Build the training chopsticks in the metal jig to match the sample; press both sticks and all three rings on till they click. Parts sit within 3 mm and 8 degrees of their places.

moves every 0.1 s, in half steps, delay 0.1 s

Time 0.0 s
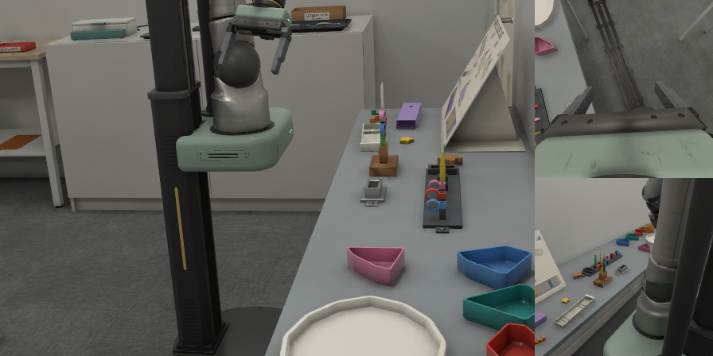C518 R485577657467580450411491545110e469497762

hold
B500499502
B500495507
B500490514
B500484521
B500479528
B499474535
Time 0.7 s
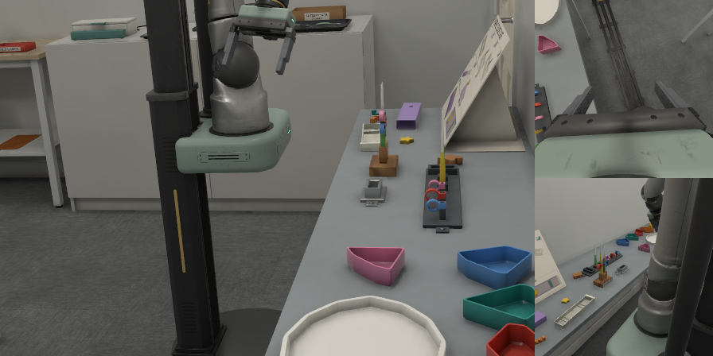C518 R487577654469580449409491542110e468497759

B498468541
B497463547
B495458553
B492454557
B489449562
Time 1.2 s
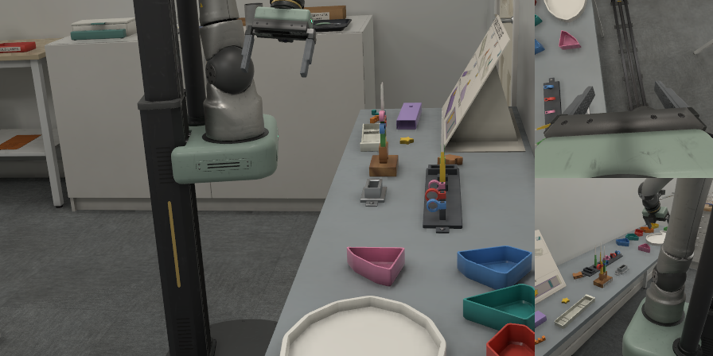C518 R499577641478580445404491526110e463497741

B487445566
B483442570
B478440573
B473438576
B469437577
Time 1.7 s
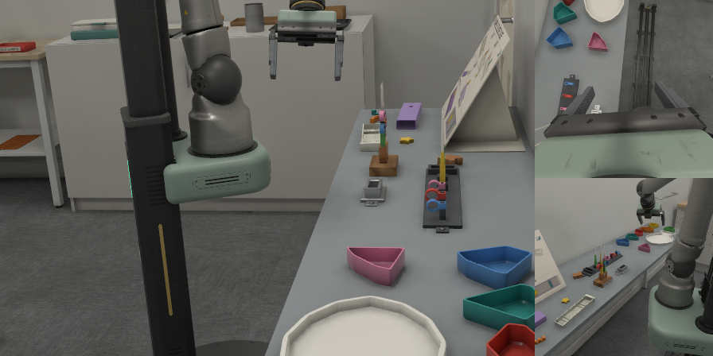C518 R514577623492580441400491501110e453497710

B465438579
B461440579
B457442579
B454446579
B452450577
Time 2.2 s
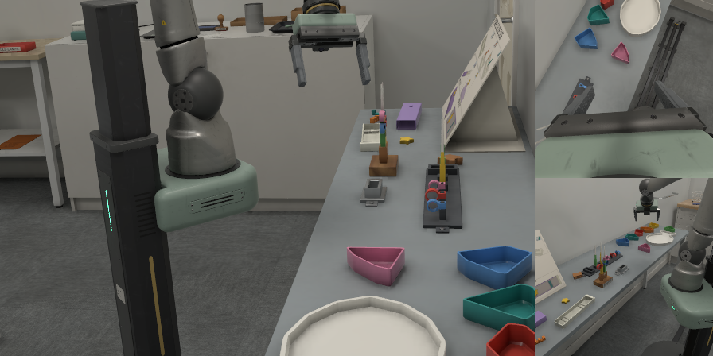C518 R526577605510580441405491471110e442497671

B452455575
B451460572
B452465569
B454469565
B456475561
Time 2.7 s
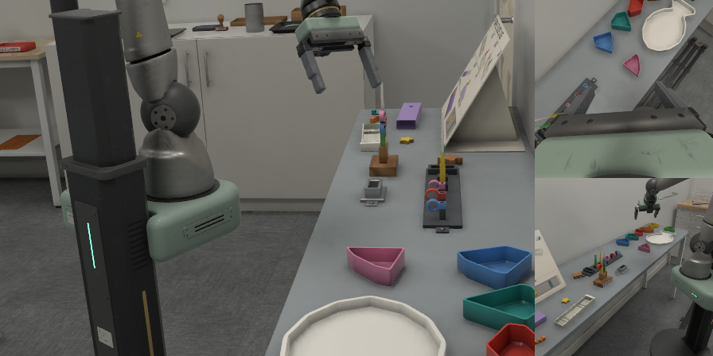C518 R531577595527580447417491445110e432497634

B459480557
B464483551
B468486545
B472490540
B476493534
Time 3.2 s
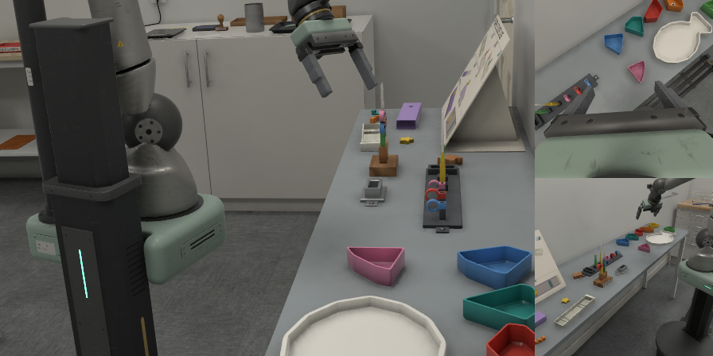C518 R531577591537580453430491429110e425497609

B482494526
B487496519
B491498513
hold
hold
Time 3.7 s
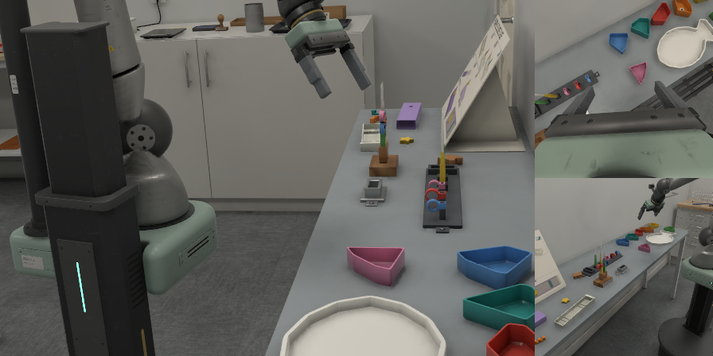C518 R529577590541580457437491423110e423497598

hold
hold
hold
hold
R508502509
R520506522502500499500
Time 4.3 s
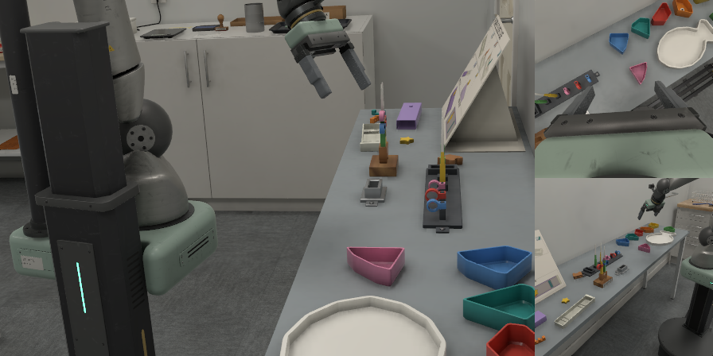C518 R529577590541580457437491423110e423497598

R537514541504498498500
R550518557505498496500
R562520569505498496500
R567520576503498497500
R566522578500500496500
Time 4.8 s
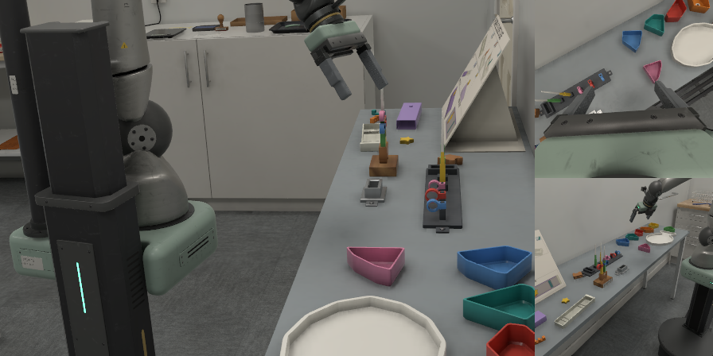C518 R540581602543581460438495422110e436496601

R564524579499502494500
R564524579499504492500
R565524577497504493460
R563524577495506493500
R563522577494506492500
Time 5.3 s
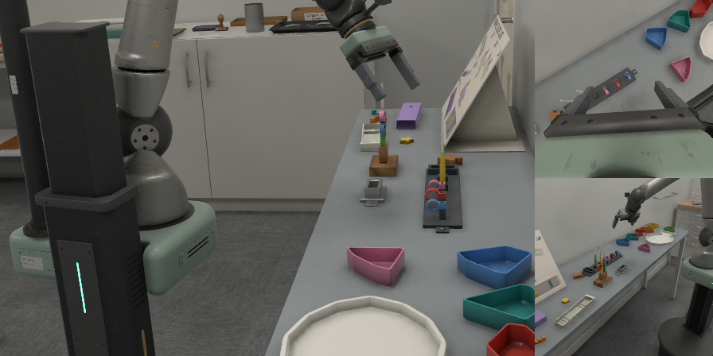C518 R558587624546578458435497424099e461499610

R564520579494506492500
R563518577495508493500
R567516576495508493500e577554552
R567514576496506495500
R567512576496506495500
